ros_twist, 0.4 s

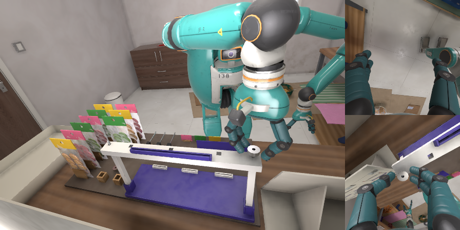R 634 -97 1022, 0 -2 -100, -71 -70 1, 30, tips 0 -24 146, 12 23 147, -12 23 147. L 117 364 589, 0 0 -100, -1 -100 0, 126, tips 0 75 145, 12 -74 147, -12 -74 147. Base. Camera 909 -218 1298, -85 -10 -52, -1 98 -18

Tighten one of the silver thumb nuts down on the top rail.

right_twist: {linear: {x: -0.001, y: 0.004, z: -0.002}, angular: {x: 0.02, y: 0.04, z: 1.28}}
right_gripper: {position: 0.030}
right_thumb: {thumb_x: 0.000, thumb_y: 0.000, thumb_z: 0.000}
right_index: {index_x: 0.000, index_y: 0.000, index_z: 0.000}
right_middle: {middle_x: 0.000, middle_y: 0.000, middle_z: 0.000}
left_twist: {linear: {x: 0.000, y: 0.000, z: 0.000}, angular: {x: 0.00, y: 0.00, z: 0.00}}
left_gripper: {position: 0.126}
left_thumb: {thumb_x: 0.000, thumb_y: 0.000, thumb_z: 0.000}
left_index: {index_x: 0.000, index_y: 0.000, index_z: 0.000}
left_middle: {middle_x: 0.000, middle_y: 0.000, middle_z: 0.000}
cmd_vel: {linear: {x: 0.000, y: 0.000}, angular: {z: 0.000}}
